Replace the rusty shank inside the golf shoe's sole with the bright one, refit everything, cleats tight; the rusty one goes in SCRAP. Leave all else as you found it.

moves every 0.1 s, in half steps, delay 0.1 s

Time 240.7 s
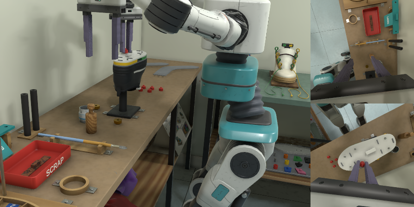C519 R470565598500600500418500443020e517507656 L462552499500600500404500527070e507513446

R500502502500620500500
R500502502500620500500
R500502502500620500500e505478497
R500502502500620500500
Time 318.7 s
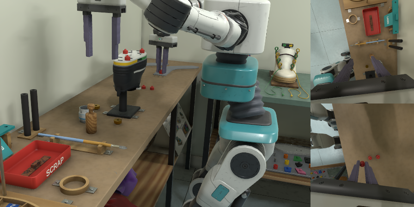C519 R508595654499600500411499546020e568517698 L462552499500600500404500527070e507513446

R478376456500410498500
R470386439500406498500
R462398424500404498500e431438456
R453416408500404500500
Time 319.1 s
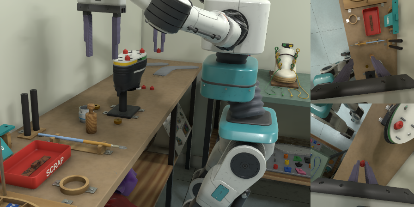C519 R503569643500600500402500480020e561507694 L462552499500600500404500527070e507513446

R446436395500406500500
R442460388500410500500
R439476383498418500500e407480416
R438490381498424500500e412488409
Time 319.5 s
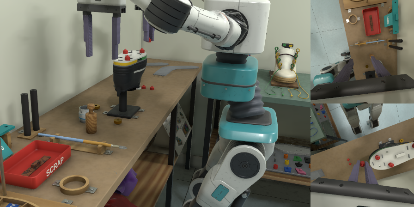C519 R491556620501600501438501422020e541497679 L462552499500600500404500527070e507513446

R438498379498428502500e416500402
R436504379498428502500e425506394
R436506379498428502500
R436508381498428502500
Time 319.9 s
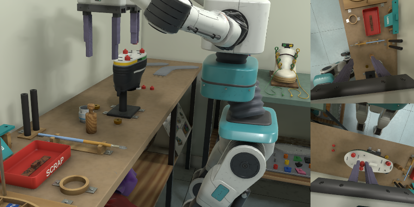C519 R478555594501600501488501401020e523496657 L462552499500600500404500527070e507513446

R439512387498428502500
R451520411498438502500
R464526439498452502500
R479526470498474502500
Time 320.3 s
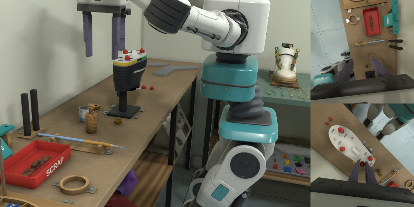C519 R467559571501600500537500407020e512501632 L462552499500600500404500527070e507513446

R492524494
R498524502
R498522502
R500514500500500500500
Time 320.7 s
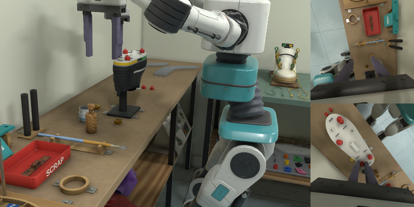C519 R465564569500600500544500410020e511504628 L462552499500600500404500527070e507513446

hold
hold
R498502500500550500500
R498502500500600500500e506484499
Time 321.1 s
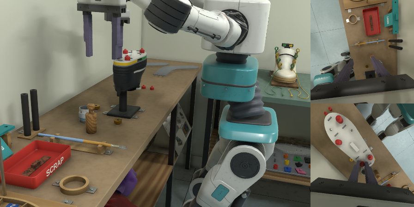C519 R465565569500600500540500408020e510505628 L462552499500600500404500527070e507513446

R498502500500618500500
R498502500500618502500
R498502500500620502500
R498502500500620500500
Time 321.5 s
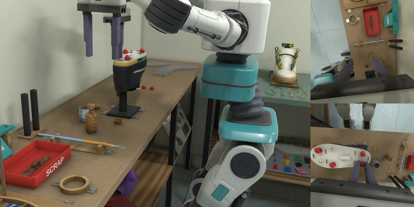C519 R465565569500600500455500411020e511502628 L462552499500600500404500527070e507513446

R498502500500620500500
R498502500500620500500e509478494
R498502500500618500500
R498502500500618502500
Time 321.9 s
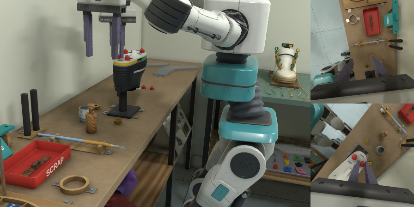C519 R465565569500600500402500480020e513498627 L462552499500600500404500527070e507513446

R498502500500620502500
R498502500500620500500
R498502500500620500500
R496502501502620500500e513476483
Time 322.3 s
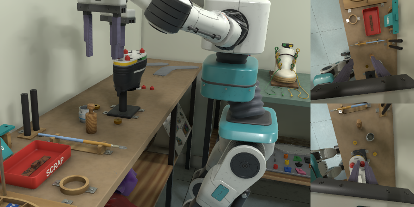C519 R465565569500600500423500564020e514495626 L462552499500600500404500527070e507513446

R496502501502618500500
R496502501500618502500
R496500501500620502500
R496500501500620502500
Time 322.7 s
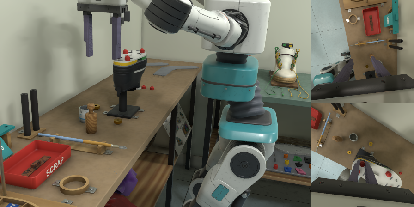C519 R465565569500600500502500600020e517490623 L462552499500600500404500527070e507513446

R496500501502620502500
R497500503502620502500
R497500503502620502500e509488488
R497500503502620500500e501498496
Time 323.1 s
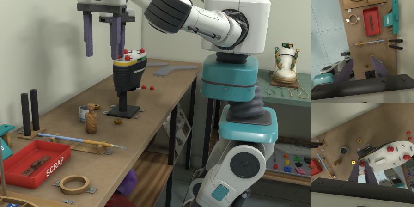C519 R465565569500600500580500561020e520486620 L462552499500600500404500527070e507513446

R497500503500618500500
R497500503500610500510
R497500503502570500500
R497500503502526500500
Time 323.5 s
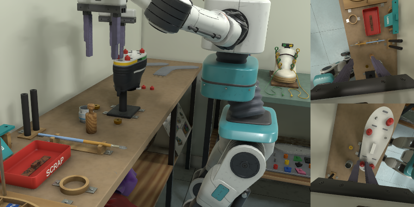C519 R465565569500600499598500483020e521484618 L462552499500600500404500527070e507513446

hold
hold
hold
R502500498500490500500
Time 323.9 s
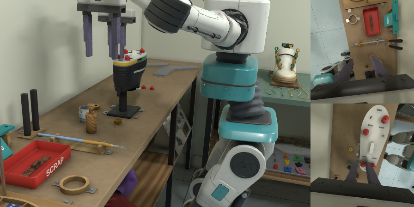C519 R465565569500600500597500478030e521484617 L462552499500600500404500527070e507513446

R502500498500450500500
R500500500500406500500
R500500502500384500500
R500500500500380500500
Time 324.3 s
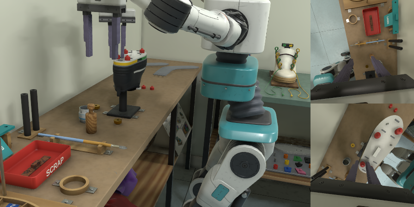C519 R465565569500600500597500525030e520485619 L462552499500600500404500527070e507513446

R500500500500380500500
R500500500500382500500
R500502500500382500500
R502502500500380500500
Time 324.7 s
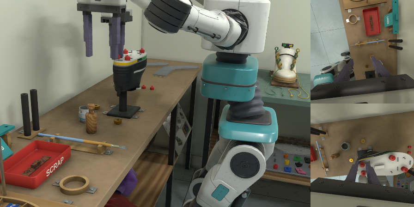C519 R465565569500600500541500591030e517490623 L462552499500600500404500527070e507513446

R502500500500380500500
R500500500500382500500
R500500500500382500500
R500500500500380500500e495514505
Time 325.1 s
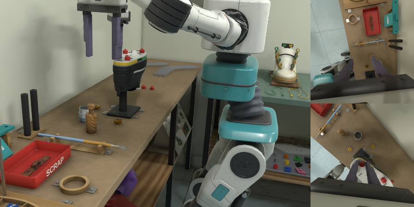C519 R465565569500600500454500589030e514495626 L462552499500600500404500527070e507513446

R500500500500380500500
R500500500500380500500
R500500500500380498500
R500500500500382500500
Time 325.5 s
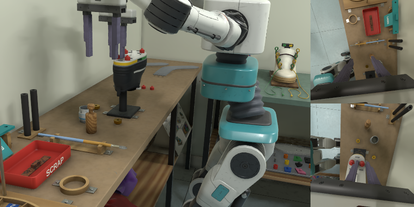C519 R465565569500600500402500519030e513499628 L462552499500600500404500527070e507513446

R500500500500382500500
R500500500500380500500
R500500500502380500500e496510499
R500500500500382500500
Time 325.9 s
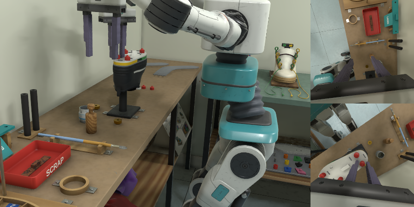C519 R465565569500600500424500435030e511503629 L462552499500600500404500527070e507513446

R500500500500382500500
R500500500500388500471
R500500500502430500500
R502500500502476500500
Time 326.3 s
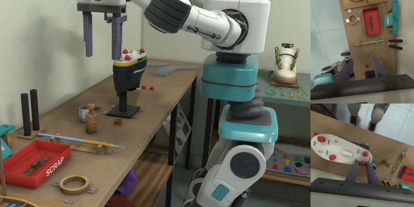C519 R465565569500600500496500400030e510506629 L462552499500600500404500527070e507513446

R500500500500496500500
hold
hold
R500500500500510500500
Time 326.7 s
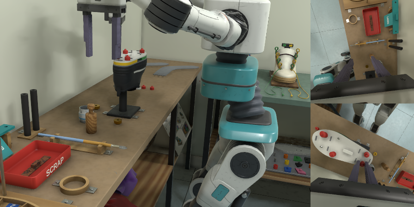C519 R465565569500600500501500400020e510506629 L462552499500600500404500527070e507513446

R500500500500550500500
R500500500500594500500
R500500500500616500500e506484499
R500500500500620500500
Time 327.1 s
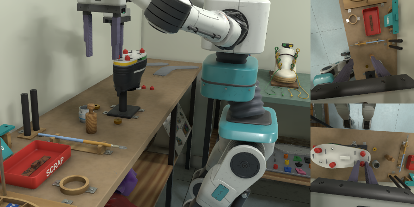C519 R465565569500600500455500411020e510505629 L462552499500600500404500527070e507513446

R500500500500618500500
R500500500500618500500
R498500500500620500500
R498500500500620500500e509478494
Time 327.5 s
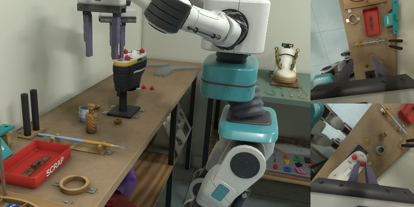C519 R465565569500600500402500480020e511502628 L462552499500600500404500527070e507513446

R498500500500620500500
R498500500500620500500
R498500500500620500500
R498500500502620500500
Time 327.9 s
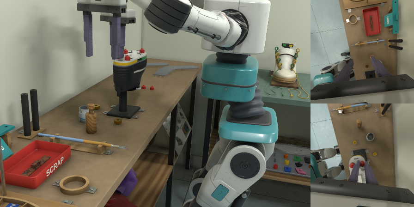C519 R465565569500600500423500564020e513498627 L462552499500600500404500527070e507513446

R498500500500618500500
R496500501500618502500
R496500501500620502500e511476487
R496500501500620500500
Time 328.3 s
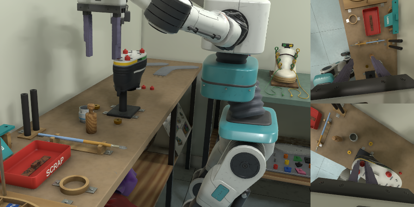C519 R465565569500600500502500600020e515494626 L462552499500600500404500527070e507513446

R497500503500620500500
R497500503500620502500
R497500503502620502500
R497500503502620502500e515476476
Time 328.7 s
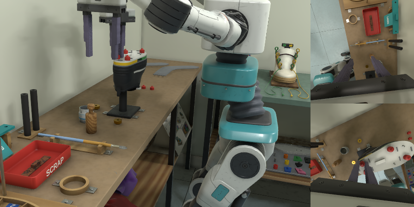C519 R465565569500600499580500561020e517489623 L462552499500600500404500527070e507513446

R497500503502620500500
R497500503502610500500
R497500503502570500500
hold
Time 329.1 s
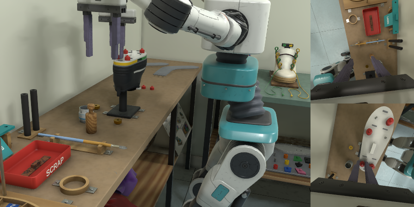C519 R465565569500600499598500483020e520485619 L462552499500600500404500527070e507513446

hold
hold
R500500500500500500500
hold
hold
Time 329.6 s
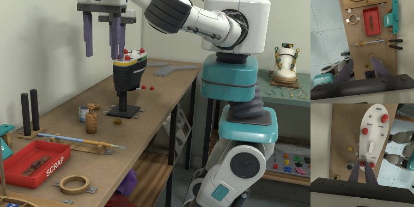C519 R465565569500600500597500477020e521485618 L462552499500600500404500527070e507513446

hold
R498500500500498500510
hold
R500500500500500500500
hold
R500500500500482500500
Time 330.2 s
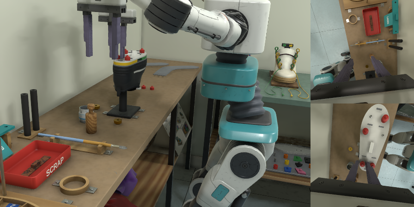C519 R465565569500600500597500478030e521485618 L462552499500600500404500527070e507513446

R498500502502434500500
R498500502502396500500
R500502500500384500500
R500500500500382500500
